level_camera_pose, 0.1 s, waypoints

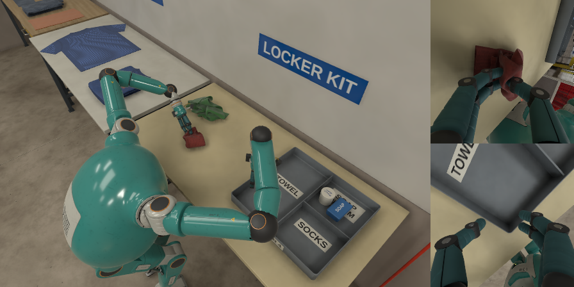R 133 904 683, 0 100 0, -20 0 -98, 56, tips 0 -37 145, 12 36 147, -12 36 146. L -166 1010 1074, 41 69 -60, 39 -72 -57, 0, tips 0 11 146, 12 -6 147, -12 -5 147. Base. Camera 1856, -2 72 70, 100 3 0
R533726421500600500480500402056t500500500i500500500m500500500 L458752518541569440539428443000t500500500i500500500m500500500 B500500500

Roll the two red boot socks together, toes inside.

R533726421500600500480500402091t500479500i500521500m500521500 L456747524540570441539428442000t500504496i500491499m500490498
